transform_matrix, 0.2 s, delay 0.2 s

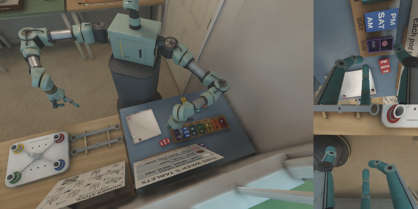R 443 -366 99, 0 0 -100, 1 -100 0, 62, tips 0 -85 146, 13 8 147, -14 8 147. L 422 352 71, 0 0 -100, 63 78 0, 57, tips 0 79 147, 13 -8 146, -13 -8 146. Base. Camera 759 252 959, -47 -4 -88, -22 97 7
right matrix: 1.000 0.010 -0.004 0.443 0.010 -1.000 0.001 -0.366 -0.004 -0.001 -1.000 0.099; gripper: 0.062; thumb: 0.000 -0.085 0.146; index: 0.013 0.008 0.147; middle: -0.014 0.008 0.147
left matrix: -0.778 0.629 -0.002 0.422 0.629 0.778 -0.002 0.352 0.001 -0.003 -1.000 0.071; gripper: 0.057; thumb: 0.000 0.079 0.147; index: 0.013 -0.008 0.146; middle: -0.013 -0.008 0.146
base: 0.000 0.000 0.000

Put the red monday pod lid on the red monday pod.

right matrix: 1.000 0.010 -0.004 0.443 0.010 -1.000 0.002 -0.366 -0.004 -0.002 -1.000 0.099; gripper: 0.061
left matrix: -0.984 -0.180 -0.003 0.497 -0.180 0.984 -0.004 0.314 0.003 -0.004 -1.000 0.070; index: 0.013 -0.007 0.146
